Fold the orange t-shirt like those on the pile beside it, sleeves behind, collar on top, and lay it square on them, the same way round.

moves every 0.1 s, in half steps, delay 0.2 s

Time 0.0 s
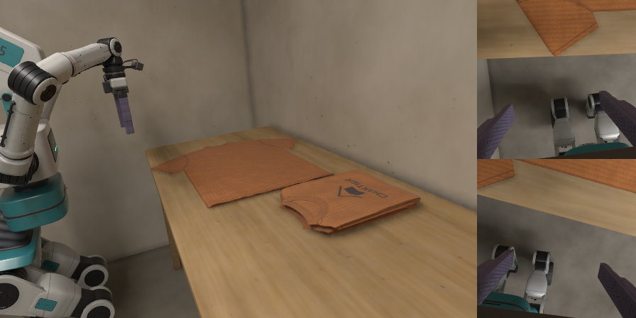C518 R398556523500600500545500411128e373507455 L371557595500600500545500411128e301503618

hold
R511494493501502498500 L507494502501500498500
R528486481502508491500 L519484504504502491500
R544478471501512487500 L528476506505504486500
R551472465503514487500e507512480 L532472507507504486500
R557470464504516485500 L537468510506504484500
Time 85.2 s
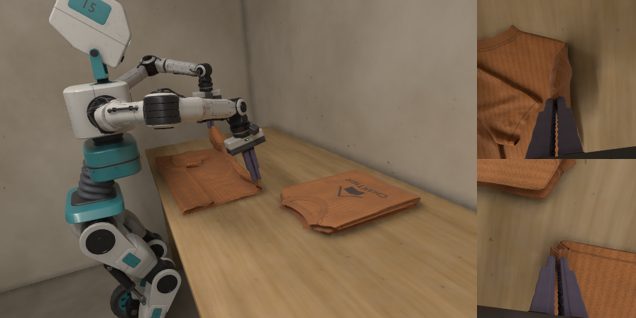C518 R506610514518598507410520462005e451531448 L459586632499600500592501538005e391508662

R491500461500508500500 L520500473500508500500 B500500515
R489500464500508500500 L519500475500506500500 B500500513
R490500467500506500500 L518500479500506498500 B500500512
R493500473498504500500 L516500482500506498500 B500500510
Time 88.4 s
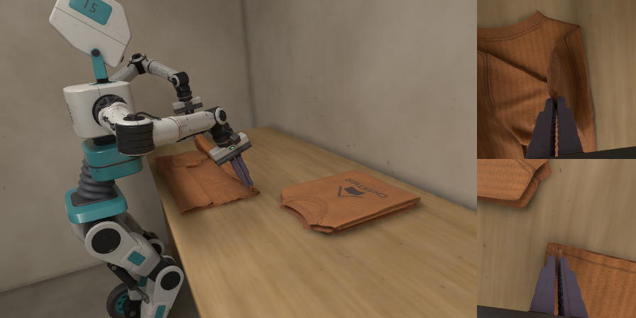C518 R499612506532594512412534467005e435542436 L441592621511599504593489535005e378504665

R489510497503500489500 L466540488502500493500
R491510498504500491500 L472540488501500496500
R493508498504500493500 L477540491501500496500
R495508497502500493500 L482536494503500495500
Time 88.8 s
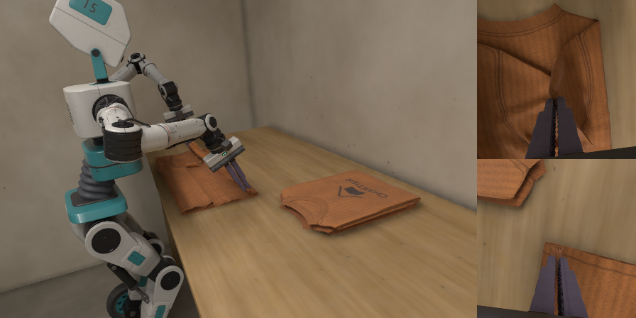C518 R496614505539591515415542468005e428545433 L432600617516598506592482535005e376504666

R496508499502500493500 L486532495503500495500
L491526496501500496500e511504493
R500502500501500496500 L495518497
R500500500 L498508499
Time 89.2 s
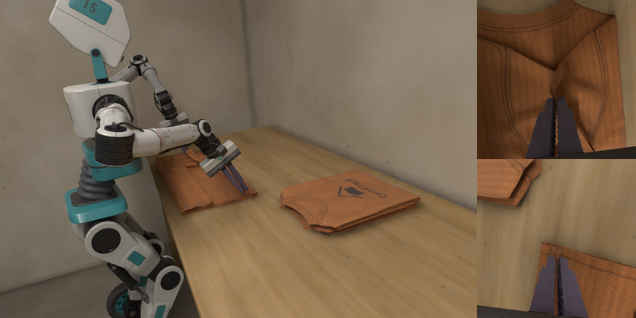C518 R494616505545588517418548469005e423546431 L427609615521597508591478535005e379506666

L498504500
hold
L500500500501500498500
hold
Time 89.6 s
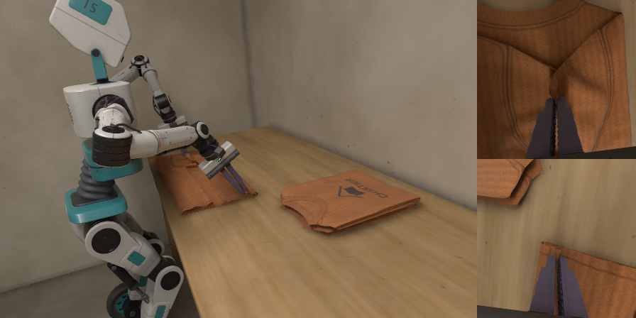C518 R494616505547587518419550469005e422546431 L426612615522597508591477535005e380507665

hold
hold
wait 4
R497500497 L496500499499500502500
R493500496 L489500497499500504500
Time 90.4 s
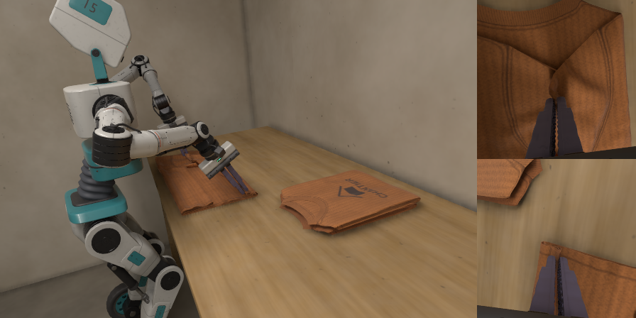C518 R494616505547587517419550469005e422546431 L426612615523597509591476535005e380507665

R491500496 L485500496499500504500
R489500497 L484500494499500504500
R489500497500498500500e483512496 L484502494499500504500
R490500494e483510496 L484502494497502505500
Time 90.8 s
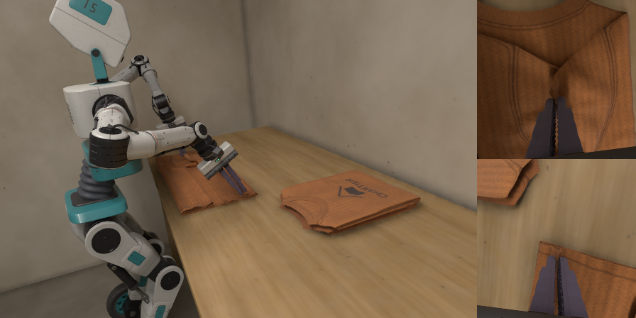C518 R493616504547587518419550469005e421546430 L424612614520598508591478535005e379507665

R491500496 L485500496497502505500
R491500496 L487500497499500504500
L493500498
hold
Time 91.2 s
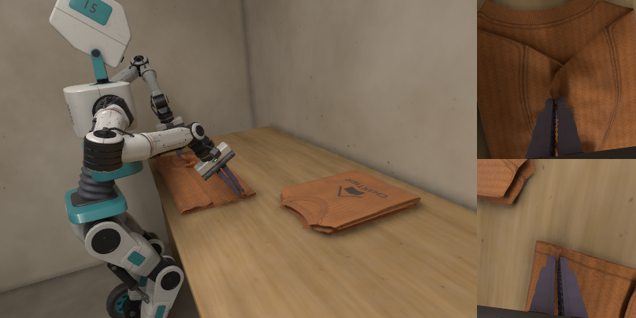C518 R490616504547587518419550469005e417548430 L420612613517598506592482534005e379507666

hold
hold
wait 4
R500500500496502509515 L500500500497500505515
R500500500493502520525 L500498500496498509525
